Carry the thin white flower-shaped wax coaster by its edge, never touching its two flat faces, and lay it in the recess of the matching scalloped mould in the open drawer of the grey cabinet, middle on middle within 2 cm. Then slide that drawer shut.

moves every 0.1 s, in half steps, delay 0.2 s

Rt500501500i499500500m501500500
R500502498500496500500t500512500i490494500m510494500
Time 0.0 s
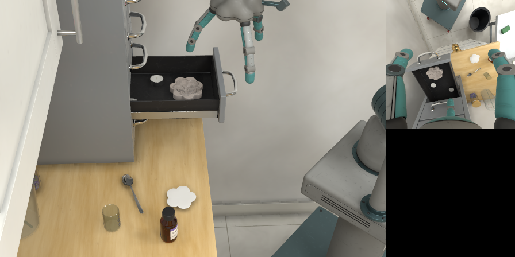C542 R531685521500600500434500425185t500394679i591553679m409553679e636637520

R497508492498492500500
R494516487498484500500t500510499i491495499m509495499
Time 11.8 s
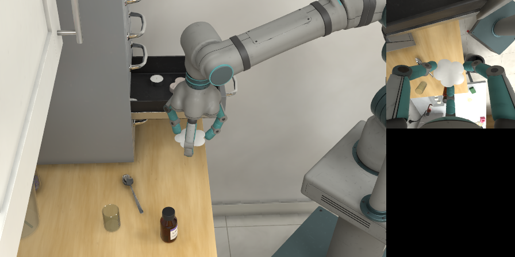C542 R507727496495600504573506432071t500452679i539522679m461522679e616643511

R495444549500534498500
R494450555498536498500
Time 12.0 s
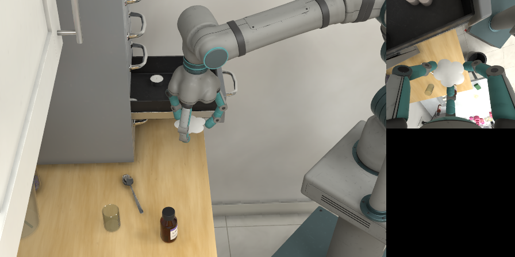C542 R507721501497600504564505423071t500452679i539522679m461522679e615643513

R495456559498536498500
R496462565498534498500
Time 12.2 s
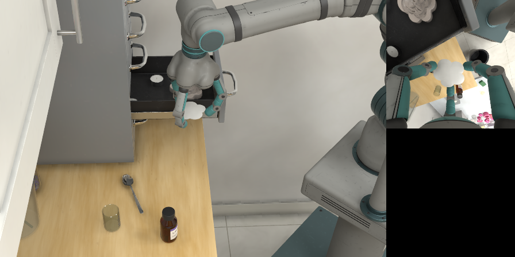C542 R506715507498600503552504415071t500452679i539522679m461522679e615642514

R494472570498534498500
R495482572498536498500
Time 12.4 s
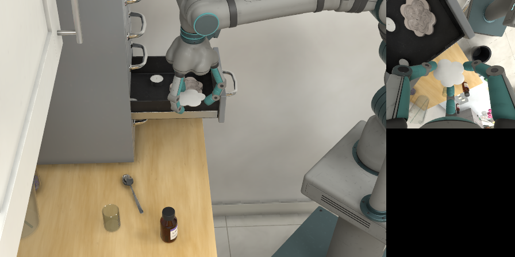C542 R506710515498600502540502408071t500452679i539522679m461522679e614642516

R497490573500536498500
R497498573500534498500
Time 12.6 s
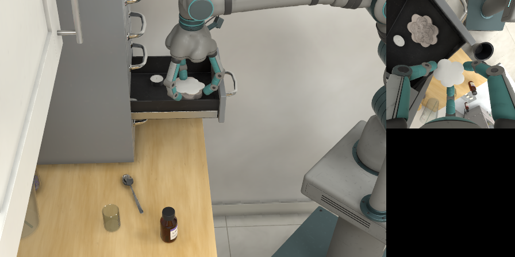C542 R505708523499600501527501404071t500452679i539522679m461522679e613643518

R497504573498534500500
R498508567498532500500
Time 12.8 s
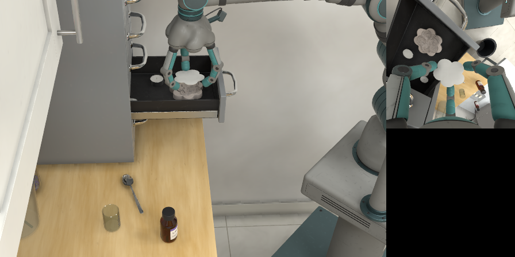C542 R505708531500600500513500401071t500452679i539522679m461522679e611643520

R498510555498526500500
R498510539500518500500
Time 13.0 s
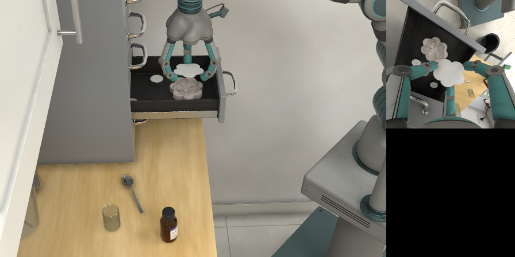C542 R505709539500600499501499400071t500452679i539522679m461522679e610644522

R500506526500512500500
R500504514500508500500
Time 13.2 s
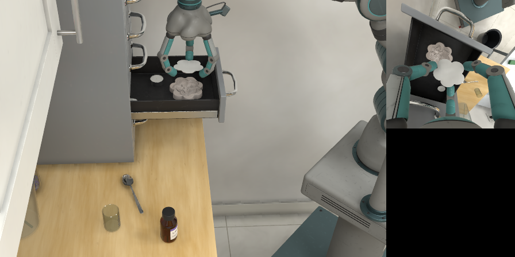C542 R505710543500600498493498400071t500452679i539522679m461522679e610644523

hold
R500500500502500500500
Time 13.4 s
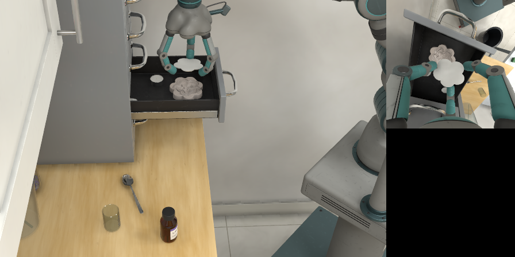C542 R505711545500600498490498401071t500452679i539522679m461522679e609644524

hold
hold
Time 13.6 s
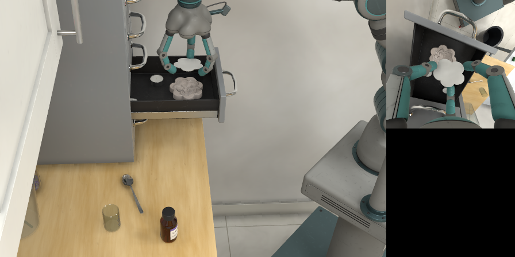C542 R505711545500600499489499401071t500452679i539522679m461522679e609644523

R499510504
R498524510
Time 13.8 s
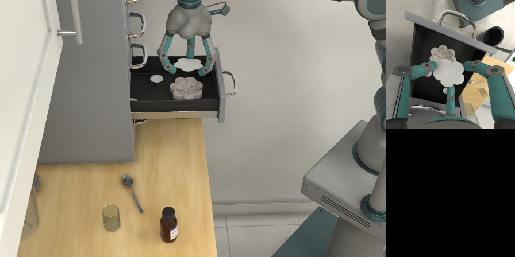C542 R505711545500600499490499401071t500452679i539522679m461522679e609644523

R498542516
R499556518
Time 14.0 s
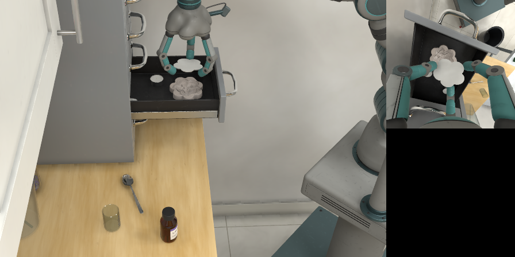C542 R504713546500600499490499401071t500452679i539522679m461522679e609645524

R499558518
R498550516
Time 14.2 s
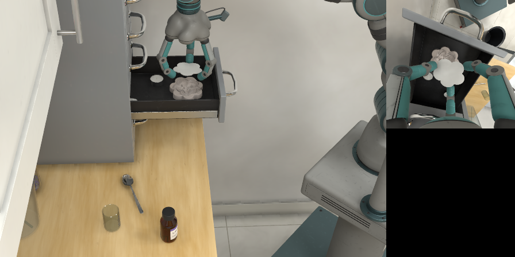C542 R504720548500600499490499401071t500452679i539522679m461522679e608645524

R498540512500502502500
R499530508
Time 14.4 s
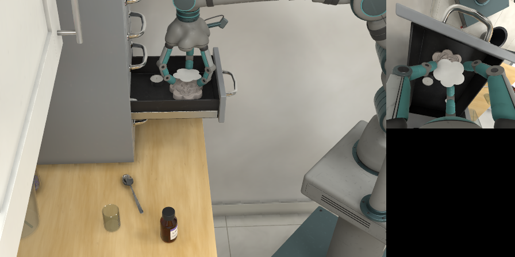C542 R504726550500600499490499401071t500452679i539522679m461522679e607646525

R501520504500500500500
R500514500
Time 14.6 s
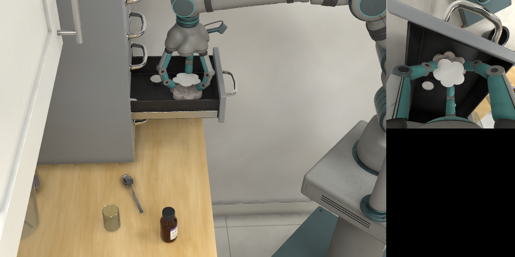C542 R504729551500600499489499401071t500452679i539522679m461522679e607646525

R500506500
hold
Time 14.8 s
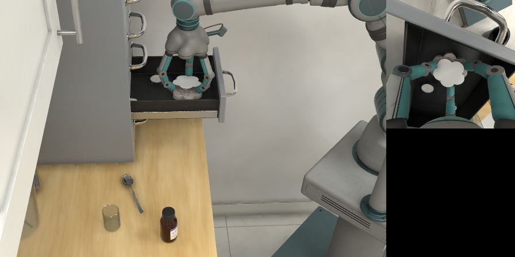C542 R504731551500600499489499401071t500452679i539522679m461522679e606646525

hold
hold
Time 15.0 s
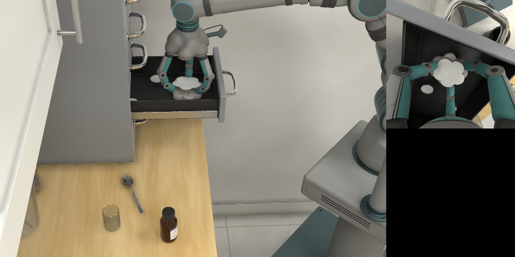C542 R504731551500600499489499401072t500452679i539522679m461522679e606646525

Rt500502499i498499499m502498499
Rt500499500i499500500m501500500
Rt500498500i502501500m498501500
Rt500496500i503502500m497502500
Ri503502500m497502500
Rt500499500i503502500m497502500
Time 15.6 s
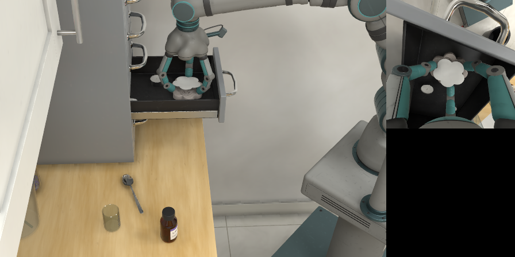C542 R504731551500600499489499401074t500451679i540523679m460523679e606646525

Rt500501500
hold
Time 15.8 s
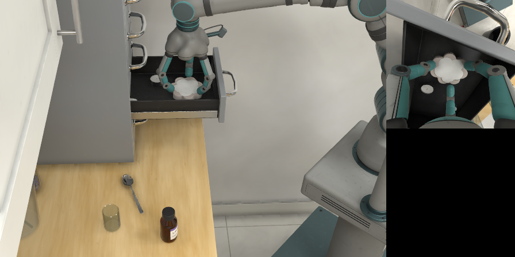C542 R504731551500600499489499401080t500448679i542524679m458524679e606646525

R500492500
R500478500
R500452500499500504500
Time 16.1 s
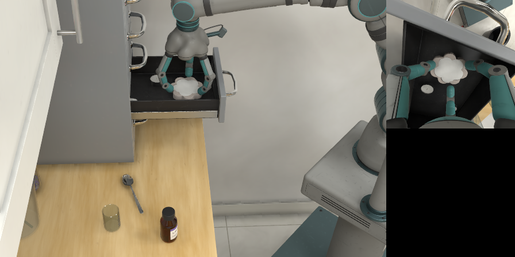C542 R504731551500600499489499401080t500449679i543525679m457525679e607646525

R500426500500502510500
R514412502498504514500
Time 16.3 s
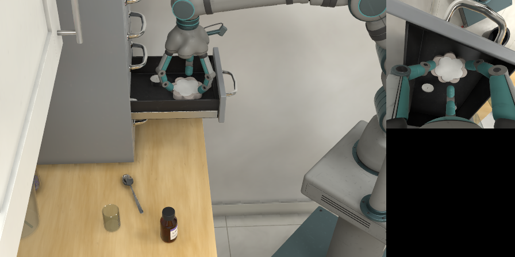C542 R504728551500600499489499401081t500449679i543525679m457525679e608645525

R537414503496504517500
R559436505496504517500
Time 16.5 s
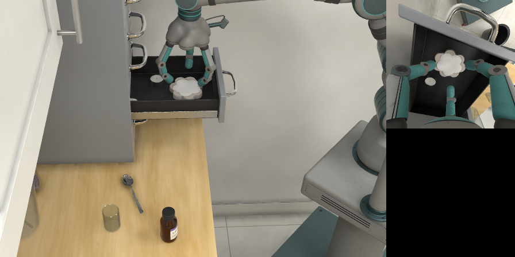C542 R504718551494600498488498401081t500449679i543525679m457525679e613643525

R578474507498504514500
R590500509498504514500
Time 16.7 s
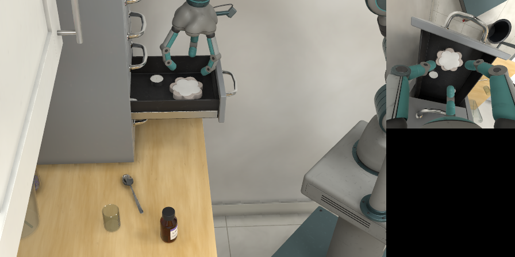C542 R509709552487599497487495401081t500449679i543525679m457525679e624640524

R596510508496504517500
R598512508496504517500
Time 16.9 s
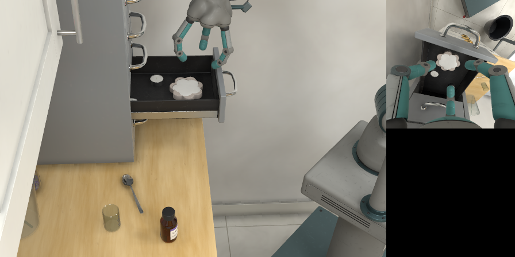C542 R518708553482598497486494401081t500449679i543525679m457525679e637638523

R600514509498504514500
R600514509498504514500
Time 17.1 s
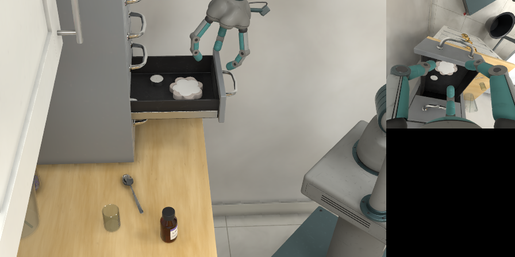C542 R529709553474597495485491402081t500449679i543525679m457525679e651637520

R598528508496504517500
R590548509497506519500
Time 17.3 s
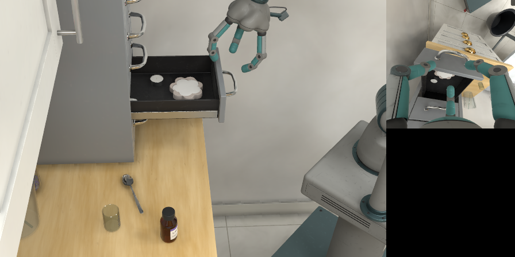C542 R540711554468595495484489402081t500449679i543525679m457525679e665640517

R568570506497508523500
R539588504496508529500
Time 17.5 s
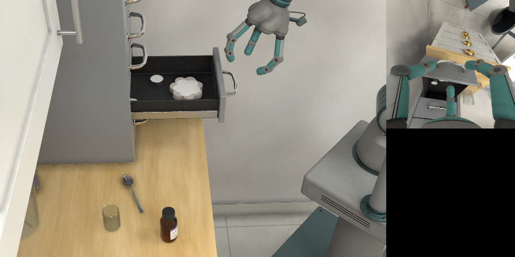C542 R550715555461592494483486402081t500449679i543525679m457525679e677644511

R516586502496506529500
R502574500496506525500
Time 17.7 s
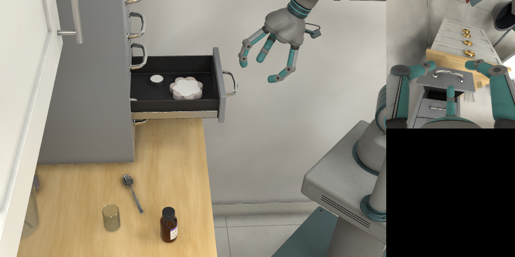C542 R556723556451587494481483403081t500449679i543525679m457525679e684648506

R498554498496506517500
R498534500500504510500
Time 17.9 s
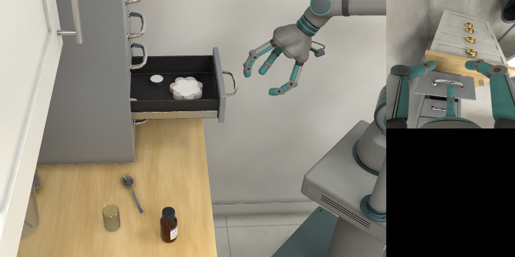C542 R557733556442581494481479404081t500449679i543525679m457525679e685650503

R498516500501502506500
R500504500500500502500
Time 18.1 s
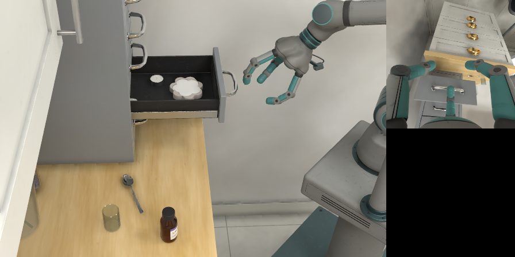C542 R557738556437577494481477405081t500449679i543525679m457525679e684650502

hold
hold
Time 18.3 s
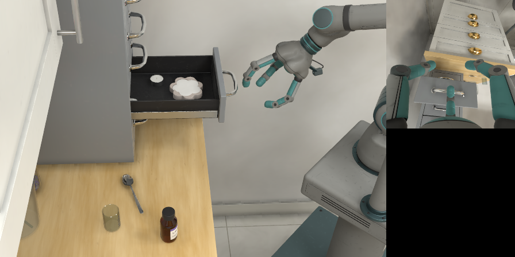C542 R556739556436576495480477405081t500449679i543525679m457525679e684650502

R494500501
R488500500
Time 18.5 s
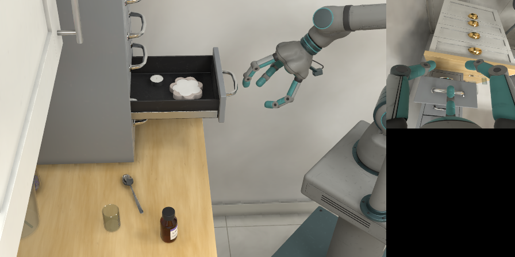C542 R557739556436576495481477405081t500449679i543525679m457525679e684650502

R480500499
R471498498
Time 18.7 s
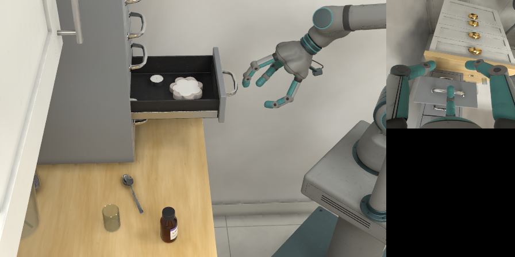C542 R556739556436576495481477405081t500449679i543525679m457525679e683650503

R461500496
R451498497
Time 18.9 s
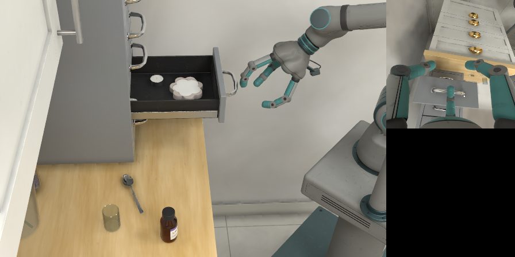C542 R553739556436577495481477405081t500449679i543525679m457525679e681648505

R441502497m495502501
R433502496
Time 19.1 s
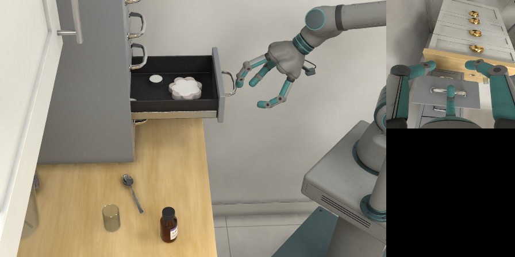C542 R548739555436576495481477405078t500449679i543525679m460523678e677646509

R424500495m494503501
R416500494m494503502
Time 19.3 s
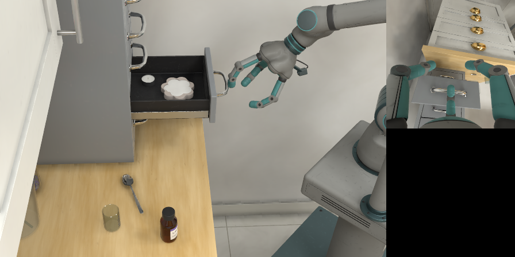C542 R542739555436576495481477405078t500449679i543525679m460524678e671644512

R412500493m493503502
R412500493m492503502
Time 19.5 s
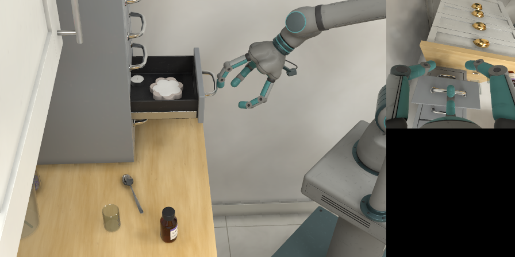C542 R533739554436577495481477405078t500449679i543525679m460524678e663642516

R414500495m493504501
R418500494m493504501
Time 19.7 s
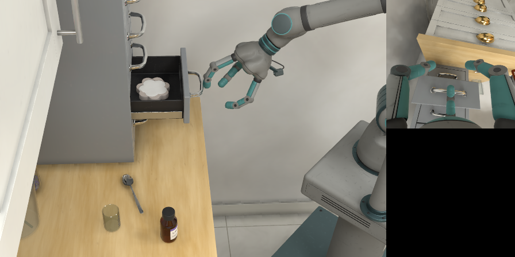C542 R523739554436577495481477405079t500449679i543525679m459524679e655640519

R424498495m493504501
R431498496m493504501
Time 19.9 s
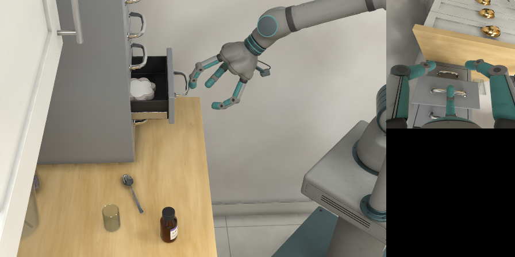C542 R514739553436577495481477405080t500449679i543525679m458524679e646640521

R439498497m493504501
R445498496m493504501
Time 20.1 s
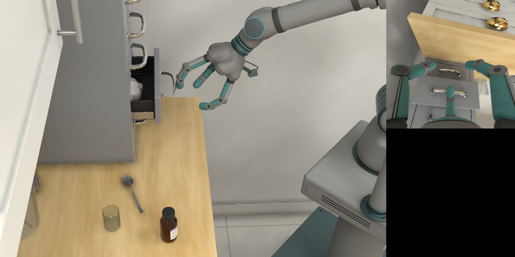C542 R506739553436577495481477405080t500449679i543525679m457524679e639640523

R453498497
R459498498
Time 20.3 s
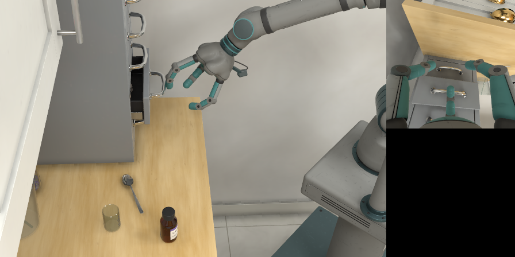C542 R499739552436577495481477405081t500449679i543525679m457525679e634640524

R467498497m494504501
R475500498m495503501
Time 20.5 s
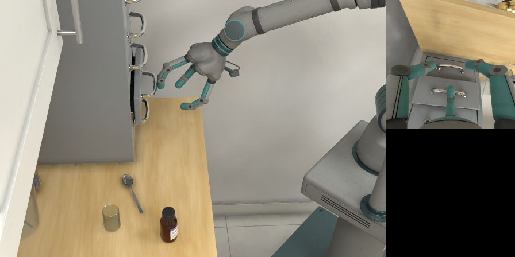C542 R494739552436577495481477405081t500449679i543525679m456525679e630641524

R484502498m503499500
R488500500m500499500
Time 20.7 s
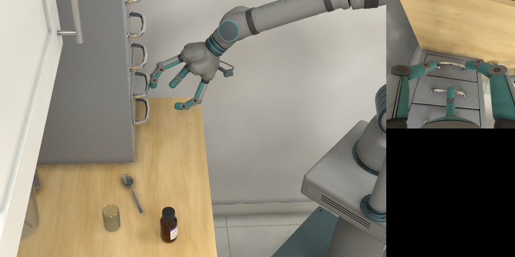C542 R491739552436577495481477405083t500449679i543525679m453527679e628641524

R500500500m497500501
R516500502
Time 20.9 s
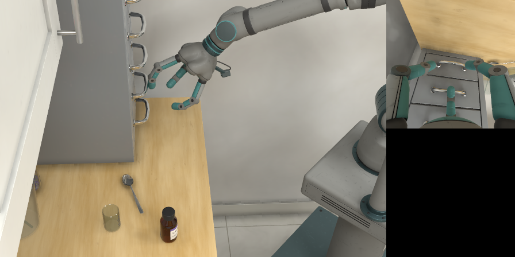C542 R489738551435576495481477405079t500449679i543525679m459525678e627642524

R537492503m495501501
R553486504m499500500
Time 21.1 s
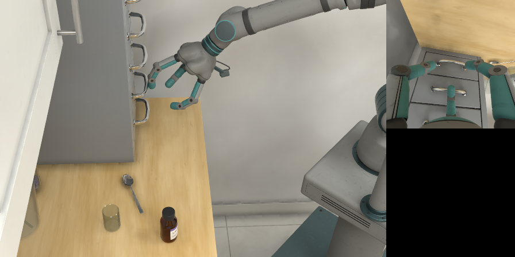C542 R490738551435576495481477405080t500449679i543525679m458525679e628641524

R557484506m501500500
R555486504
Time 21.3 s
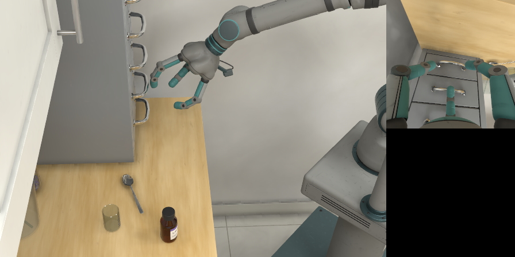C542 R495737552435576495481477405082t500449679i543525679m455526679e634640523

R541488502
R527492502
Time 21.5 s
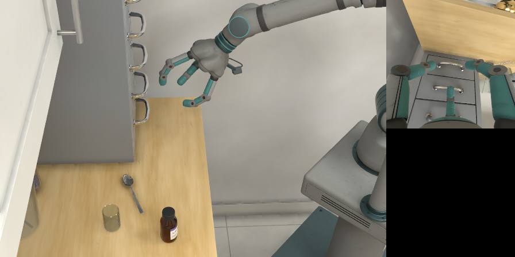C542 R501735552435576495481477405082t500449679i543525679m456526679e640640523

hold
R504500499
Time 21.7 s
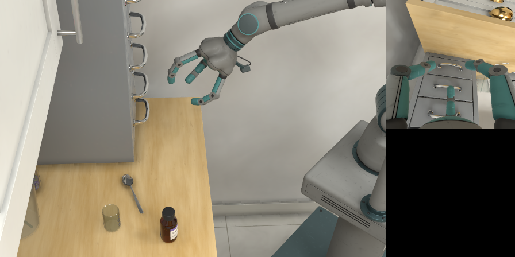C542 R505734553435576495481477405081t500449679i543525679m456525679e643640522

hold
hold
